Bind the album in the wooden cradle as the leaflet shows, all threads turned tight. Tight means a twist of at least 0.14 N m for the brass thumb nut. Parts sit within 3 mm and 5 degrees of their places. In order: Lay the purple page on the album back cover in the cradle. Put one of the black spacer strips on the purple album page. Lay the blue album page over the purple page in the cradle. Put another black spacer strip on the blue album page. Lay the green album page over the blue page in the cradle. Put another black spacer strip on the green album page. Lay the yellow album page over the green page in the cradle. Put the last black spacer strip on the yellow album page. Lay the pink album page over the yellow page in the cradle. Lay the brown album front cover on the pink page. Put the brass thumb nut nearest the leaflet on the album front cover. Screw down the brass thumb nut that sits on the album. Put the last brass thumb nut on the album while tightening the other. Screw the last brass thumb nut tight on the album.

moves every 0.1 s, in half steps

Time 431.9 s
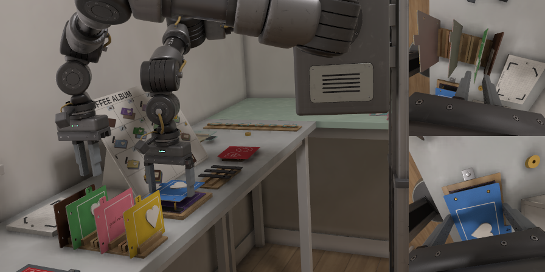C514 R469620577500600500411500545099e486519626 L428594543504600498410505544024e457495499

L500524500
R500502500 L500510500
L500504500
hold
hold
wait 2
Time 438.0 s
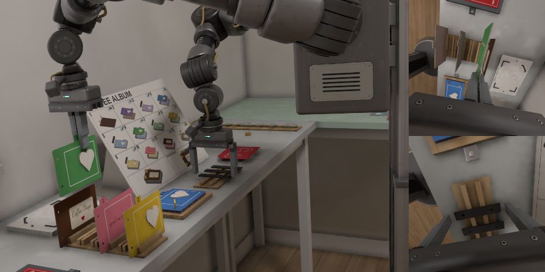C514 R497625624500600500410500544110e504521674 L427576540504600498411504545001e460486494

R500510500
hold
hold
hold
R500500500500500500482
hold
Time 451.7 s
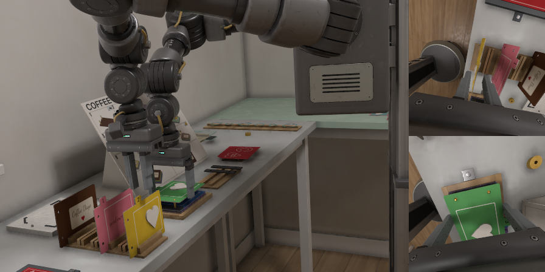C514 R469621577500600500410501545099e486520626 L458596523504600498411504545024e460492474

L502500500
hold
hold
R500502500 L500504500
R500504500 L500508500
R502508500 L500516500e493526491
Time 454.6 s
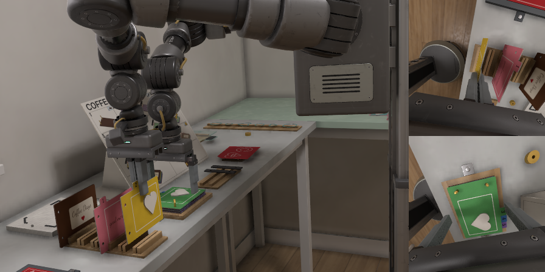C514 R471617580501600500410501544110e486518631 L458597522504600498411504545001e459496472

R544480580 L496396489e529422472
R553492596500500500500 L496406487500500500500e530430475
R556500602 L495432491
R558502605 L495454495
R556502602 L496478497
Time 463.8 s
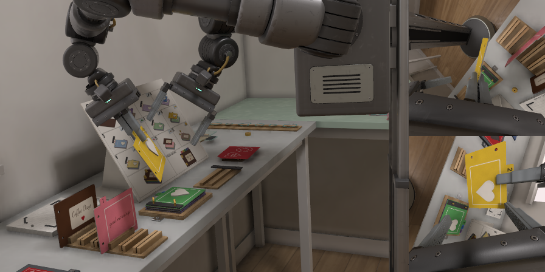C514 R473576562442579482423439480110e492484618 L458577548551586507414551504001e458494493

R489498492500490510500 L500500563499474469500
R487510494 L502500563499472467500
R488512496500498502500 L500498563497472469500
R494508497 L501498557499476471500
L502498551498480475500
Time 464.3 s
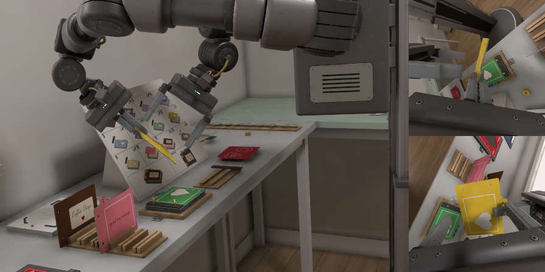C514 R471577561439576479428436476110e491487618 L458577563568571519431571485001e457503507

L502500537499484484500
L500500524500490490500
R500500500 L498500510501494494500
hold
hold
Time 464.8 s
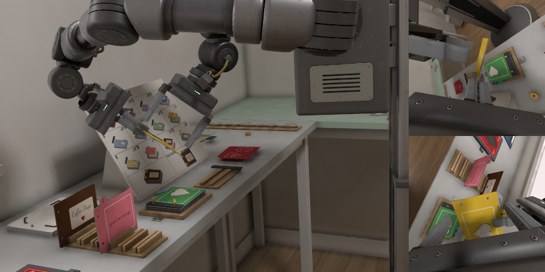C514 R471577561439576479428436476110e491487618 L458577568573564525439577480001e457506512

hold
R498502500
R496506499
R492512499
R488516498
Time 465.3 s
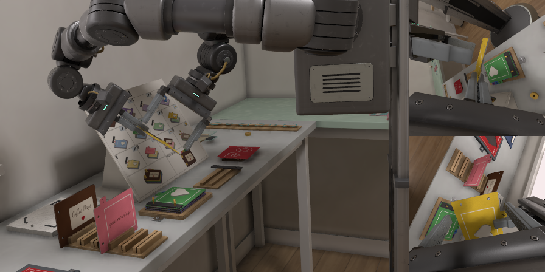C514 R470579561439576479428436476110e490488618 L458577568573564525439577480001e457506512

R487518496
R487518496500500498500
R490514496
R494510499
R496504499
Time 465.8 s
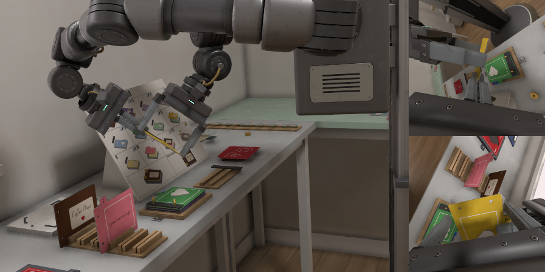C514 R467582560440577480427436475110e489492620 L458577568573564525439577480001e457506512

hold
hold
R502498500500500500486
hold
hold
hold
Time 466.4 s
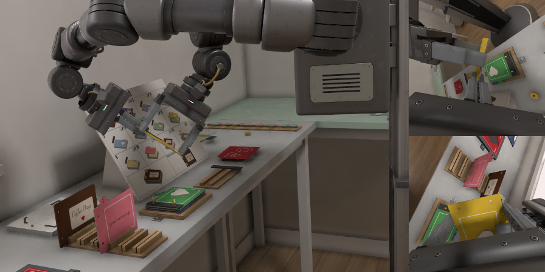C514 R467582560440577480427436475099e489492620 L458577568573564525439577480001e457506512

hold
hold
L502498500500500500523
hold
hold
R500500500 L500500500
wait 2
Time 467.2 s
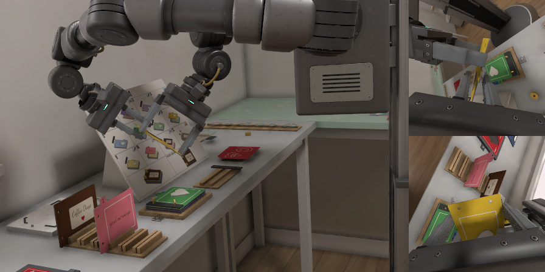C514 R467582560440577480427436475099e489493620 L459576568573564525439577480024e457506512

L494496497
R500500500 L488490496
R500504502498504498500 L479482491500502502500
R499510504499508494500 L476480486499504504500
R501520508500514488500 L473484479500508510500
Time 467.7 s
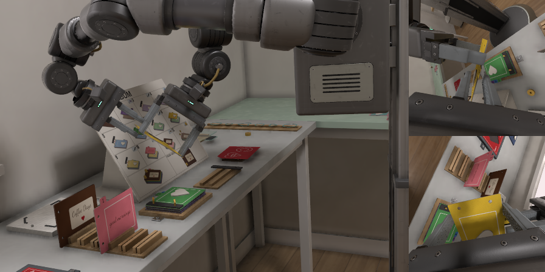C514 R467583560441578481425437478099e489493620 L455574567572565524438576480024e458503515

R500528512499518482500 L476492474501514516500
R499538516498524477500 L481502467502520523500
R499542518498528473500 L488512462502524527500
R499544518498528473500 L492518462501526529500
R501544518499528471500 L492520460501526531500
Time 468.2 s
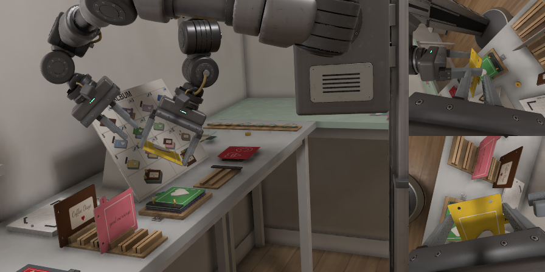C514 R467592564454588490412453495099e487499621 L451575559562577514423564493024e459496512

R501544518499530471500e495526503 L490520460503526531500
R501546518499530471500 L492520460503526531500
R499544516498530473500 L492518462503526531500
R501544516498528473500 L492518462501526531500
R501542516498528473500 L490518464501526531500
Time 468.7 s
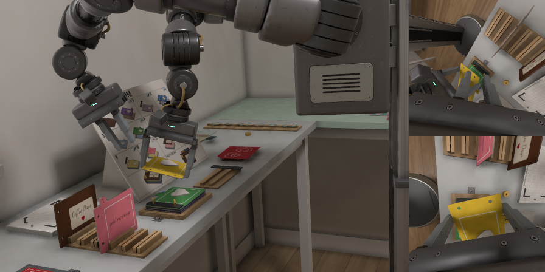C514 R467603568474597498405475518099e486506622 L449580549542591504410541513024e459490501

R501542516499530471500 L490518464501526531500
R501542516499530471500 L490518462501526531500
R502540514498528473500 L490518462501526531500
R502540512499522480500 L490518464503526531500
R501536508498516486500 L491520466503524529500e501498458
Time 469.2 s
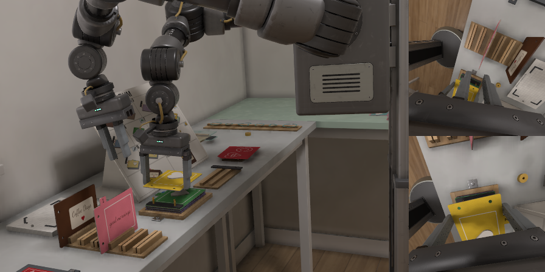C514 R467613572496600500409496541099e486516623 L446584540518598499407517533024e460486492

R501532504499510492500 L492526472502520523500e498510465
R500528502 L493534479501516518500e493520479
R500520502500502498500 L496544487500510512500e493522493
R500514502 L499544494e492526501
R500508500 L500538498e492530501
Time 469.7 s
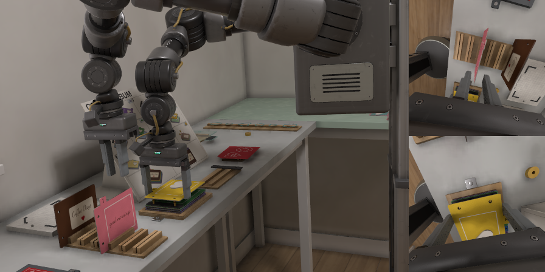C514 R467620573501600500411501545099e486521623 L445593536504600498411504544024e459490487

R500504500 L500524500e492528499
Le495520495
hold
hold
R500500500
hold
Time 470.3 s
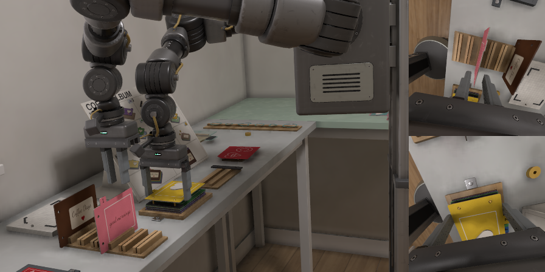C514 R467620573500600500411501545099e486522622 L445596536504600498410504544024e458494487

R500502500 L500502500
R500504500 L500506500
R500508500 L500514500
R500512500 L500520500
R502512500 L500528500
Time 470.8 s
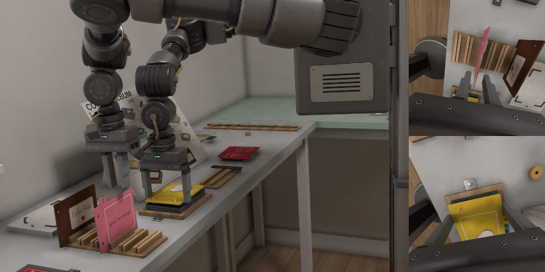C514 R467622572501600500411501545099e486523622 L445599536504600499410504544024e457496487

R502510500 L500534500
R500508500500500500511 L500536500
R500504500 L500532500
L502526500
L500516500
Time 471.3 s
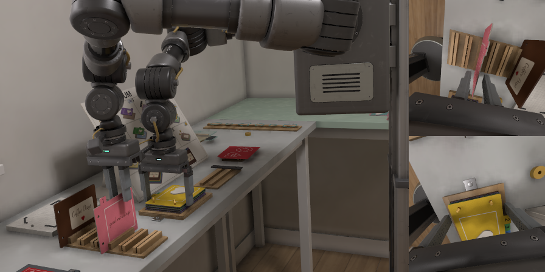C514 R467623572501600500411501545110e486524622 L445607536504600498410504544024e456501488

L500510500
hold
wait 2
L500498500500500500476
hold
hold
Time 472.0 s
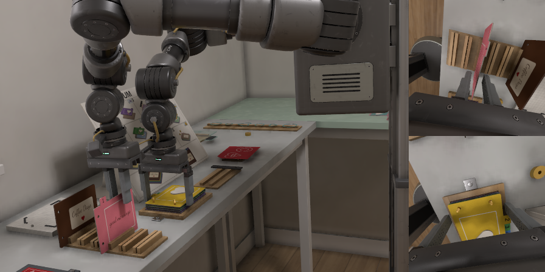C514 R467623572501600500411501545110e486524622 L445607536504600498410504544016e456502488

hold
hold
hold
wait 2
R500492500 L502492500
R502482502 L502482500
